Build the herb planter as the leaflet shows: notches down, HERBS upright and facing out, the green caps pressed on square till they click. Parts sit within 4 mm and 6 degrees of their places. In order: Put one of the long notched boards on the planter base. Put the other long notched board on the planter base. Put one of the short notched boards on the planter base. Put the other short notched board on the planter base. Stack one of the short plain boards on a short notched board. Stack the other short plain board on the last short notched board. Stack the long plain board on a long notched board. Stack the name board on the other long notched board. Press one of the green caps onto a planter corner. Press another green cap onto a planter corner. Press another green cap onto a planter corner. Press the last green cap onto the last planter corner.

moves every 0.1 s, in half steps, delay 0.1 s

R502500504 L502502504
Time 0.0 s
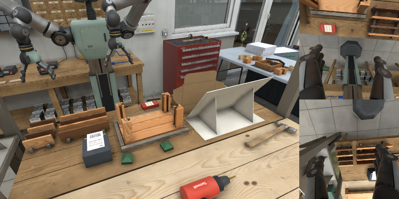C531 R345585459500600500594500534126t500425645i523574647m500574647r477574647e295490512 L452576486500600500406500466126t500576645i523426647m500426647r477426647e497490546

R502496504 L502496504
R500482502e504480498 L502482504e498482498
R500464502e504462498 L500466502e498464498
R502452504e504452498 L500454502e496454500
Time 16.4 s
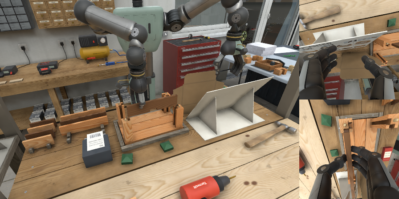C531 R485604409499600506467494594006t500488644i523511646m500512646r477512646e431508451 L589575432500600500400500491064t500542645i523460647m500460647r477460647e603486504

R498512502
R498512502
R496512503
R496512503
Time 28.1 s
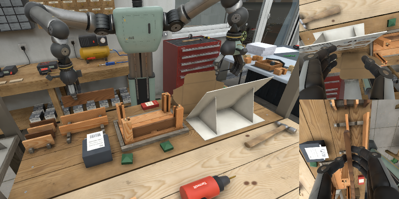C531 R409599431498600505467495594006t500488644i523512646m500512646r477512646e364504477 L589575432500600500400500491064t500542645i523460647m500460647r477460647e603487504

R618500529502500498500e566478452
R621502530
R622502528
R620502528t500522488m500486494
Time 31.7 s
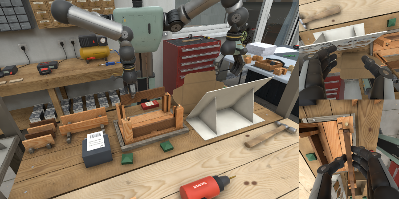C531 R472610445500600505467495594006t500488644i523511646m500512646r477512646e406507453 L589575432500600500400500491064t500542645i523460647m500460647r477460647e603487504

R498508502
hold
hold
R498510502
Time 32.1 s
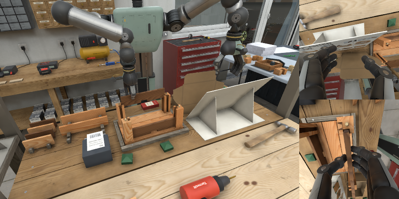C531 R472611445500600505467495594006t500488644i523511646m500512646r477512646e406508453 L589575432500600500400500491064t500542645i523460647m500460647r477460647e603487504

R498522502
R498542502
R498558500
R496568501
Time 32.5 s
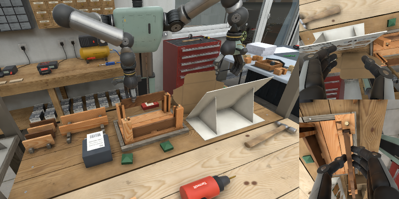C531 R472620445500600506467495594006t500488644i523511646m500512646r477512646e407513451 L589575432500600500400500491064t500542645i523460647m500460647r477460647e603487504

R498570500e516538490
R498566500
R498558502
R498544502
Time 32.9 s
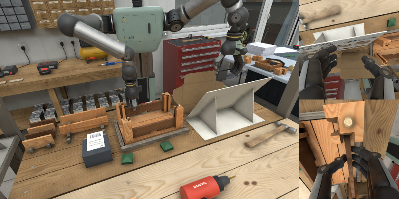C531 R472634445500600506467495594006t500488644i523511646m500512646r477512646e410522450 L589575432500600500400500491064t500542645i523460647m500460647r477460647e603486504

R498530502
R498518500
R498510502
R498504502
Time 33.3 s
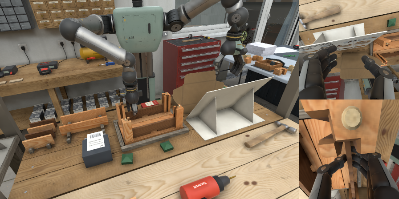C531 R472638445500600505467495594006t500488644i523511646m500512646r477512646e411525449 L589575432500600500400500491064t500542645i523460647m500460647r477460647e603486504

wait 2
Rt500511495i500493497m500493497r500493497
Rt500499500i500499500m500499500r500499500
Ri500501500m500501500r500501500
hold
Rt500500499i500501500m500501500r500501500
R498500502t500499500i500501500m500501500r500501500
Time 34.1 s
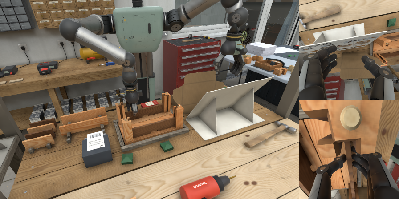C531 R472638445501600505467495594010t500486644i523513646m500514646r477514646e411525449 L589575432500600500400500491064t500542645i523460647m500460647r477460647e603487504

R498488502t500495500i500505500m500505500r500505500
R498472502498500500500t500492500i500506500m500506500r500506500
R498450502m500505500r500505500
R498428502t500496500m500502500r500502500
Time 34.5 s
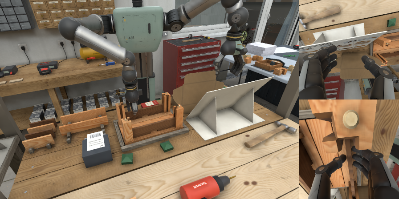C531 R472634445500600505467496594019t500481644i523518646m500518646r477519646e410521450 L589575432500600500400500491064t500542645i523460647m500460647r477460647e603487504

R496410501e486434513
R485402499e475434517
R458416492e452446524
R423440483e429460531
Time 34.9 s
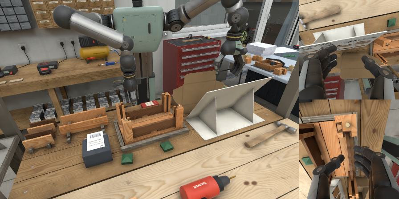C531 R470614444501600504467496594023t500479644i523519647m500519646r477520646e403508454 L589575432500600500400500491064t500542645i523460647m500460647r477460647e603487504

R395468475e414476536
R382492471500498500500e410490539
R377506470
R380510472498500500500
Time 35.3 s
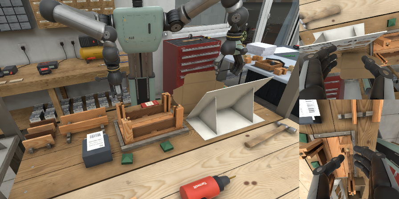C531 R448608438501600504466496594023t500479644i523519647m500519646r477520646e383505462 L589575432500600500400500491064t500542645i523460647m500460647r477460647e603487504

R380514472
R380518472
R380522472498500500500e443512542
R380526472496500501500
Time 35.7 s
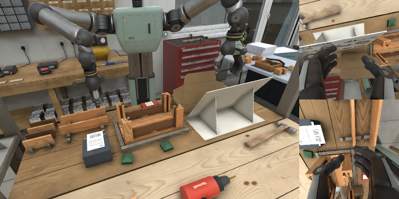C531 R422612432501600504467497594023t500479644i523519647m500519646r477520646e367509473 L589575432500600500400500491064t500542645i523460647m500460647r477460647e603487504

R384526471e452530536
R382528471e459536531
R382528471498500500500
R384526471e476530521
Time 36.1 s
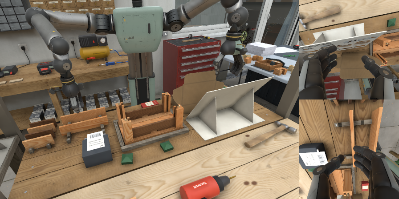C531 R396617425501600503467498594023t500479644i523519647m500519646r477520646e358515480 L589575432500600500400500491064t500542645i523460647m500460647r477460647e603487504

R382526471e481530516
R384526473496500501500
R384526473e496526501
R388526474e504524491
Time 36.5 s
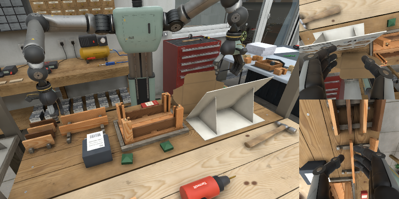C531 R370623418501600501466499594023t500479644i523519647m500519646r477520646e354522483 L589575432500600500400500491064t500542645i523460647m500460647r477460647e603487504

R403522477e507520486
R422516479496498503500e511522483
R446512487e509522486
R464508493e511512485
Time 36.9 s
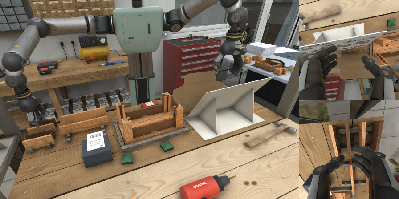C531 R350627413500600500466500594023t500479644i523519647m500519646r477520646e356526481 L589575432500600500400500491064t500542645i523460647m500460647r477460647e603487504

R481504498
R492502500
R496504503
hold
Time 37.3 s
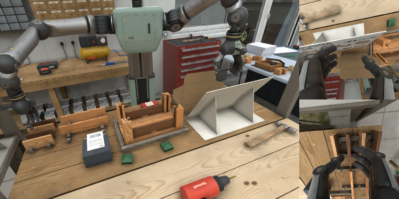C531 R346628412500600500466500594023t500479644i523519647m500519646r477520646e356527480 L589575432500600500400500491064t500542645i523460647m500460647r477460647e603487504

R500500502
hold
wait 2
R505500503
hold
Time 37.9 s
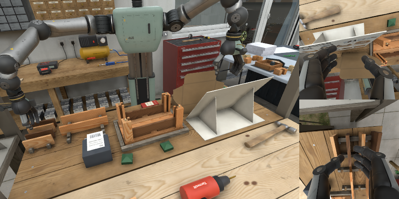C531 R346628412500600500466500594023t500479644i523519647m500519646r477520646e356527480 L589575432500600500400500491064t500542645i523460647m500460647r477460647e603487504

hold
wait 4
R507506505
R513516505500502500500
R520530508
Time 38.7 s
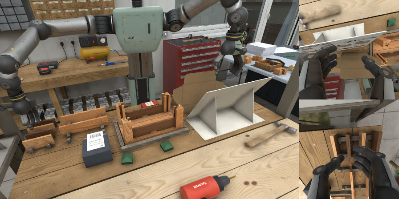C531 R347629412500600500466500594023t500479644i523519647m500519646r477520646e356528480 L589575432500600500400500491064t500542645i523460647m500460647r477460647e603487504

R524542509
R518548508
R511544504
R505534503
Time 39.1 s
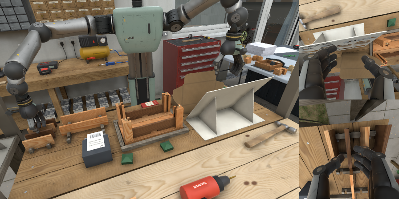C531 R351638413500600500467500594023t500479644i523519647m500519646r477520646e357532479 L589575432500600500400500491064t500542645i523460647m500460647r477460647e603487504

R502526502i500498500m500499500r500499500
R500516502i500499500m500499500r500499500
R501508504t500504499i500497499m500497499r500497499
Rt500500501i500499500m500499500r500499500
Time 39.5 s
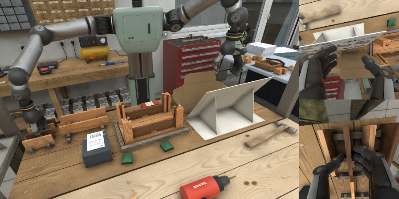C531 R352643413500600500466500594022t500479644i523518647m500519646r477519646e358534478 L589575432500600500400500491064t500542645i523460647m500460647r477460647e603487504

R500502502t500500501
Rt500505498i500497499m500497499r500497499
Rt500501500i500499500m500499500r500499500
Rt500504500i500496500m500496500r500496500
Rm500497501r500497501
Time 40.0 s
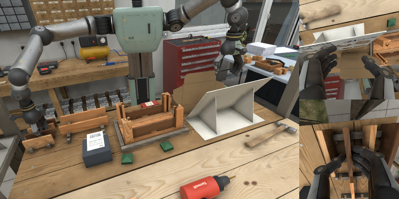C531 R352643413500600500466500594017t500482644i523516646m500516646r477517646e358534478 L589575432500600500400500491064t500542645i523460647m500460647r477460647e603487504

Rt500503501i500496501m500496501r500496501
Rt500504500i500496500m500496500r500496500
Rt500504500i500495500m500495500r500495500
Rt500502500i500494500m500494500r500495500
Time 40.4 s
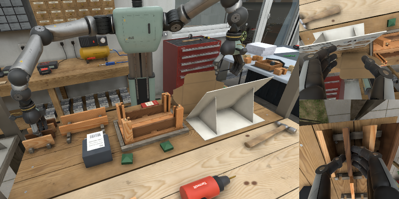C531 R351643413500600500466500594010t500484645i523512647m500512647r477513647e358534478 L589575432500600500400500491064t500542645i523460647m500460647r477460647e603487504

Rt500503499i500498499m500498499r500499499
Rt500513494i500495497m500494497r500495497
Rt500523489i500491495m500490495r500490495
Rt500526486i500488494m500487494r500487494
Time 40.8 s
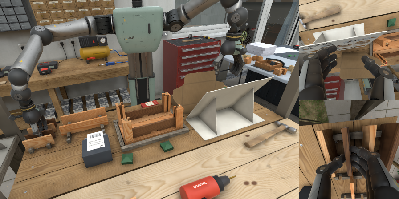C531 R351643413500600500466500594007t500485645i523511646m500511647r477511646e358534478 L589575432500600500400500491064t500542645i523460647m500460647r477460647e603487504

Rt500524487
Ri500487494m500486494
hold
hold
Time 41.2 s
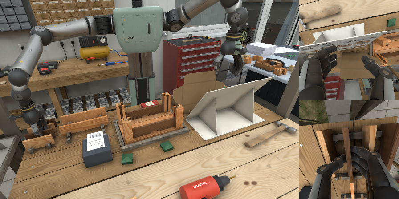C531 R351643413500600500466500594006t500487644i523511646m500511647r477511646e358534478 L589575432500600500400500491064t500542645i523460647m500460647r477460647e603487504

R502490502505500503500
R502478502507500505500
R502458502507500503500
R503438504504500501500
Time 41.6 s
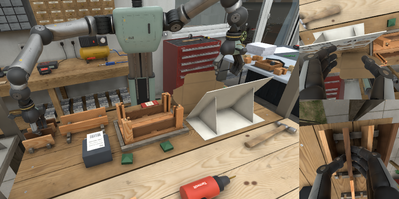C531 R351638413498600504467495594006t500487644i523511646m500511647r477511646e359532476 L589575432500600500400500491064t500542645i523460647m500460647r477460647e603487504

R505416503
R509404506500502500500
R539416510502510500500
R570438514502518500500e501464504
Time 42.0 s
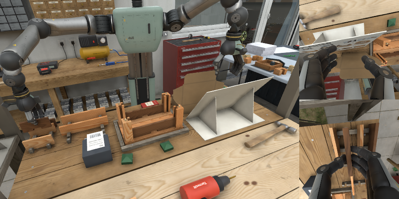C531 R355620414498600505470495595006t500487644i523511646m500511647r477511646e356523480 L589575432500600500400500491064t500542645i523460647m500460647r477460647e603487504

R593456517502524500500e502474502
R602468518502526500500e505480497
R604474519502526500500e512478489
R604474519500526500500e517476484
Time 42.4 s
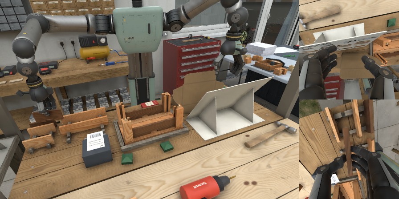C531 R376612417499600505488495599006t500487644i523511646m500511647r477511646e357518481 L589575432500600500400500491064t500542645i523460647m500460647r477460647e603486504

R603476522500526500500e523470481
R604474519502528500500e528472476
R602476520502528498500e533472473
R604476519502526498500e535470472
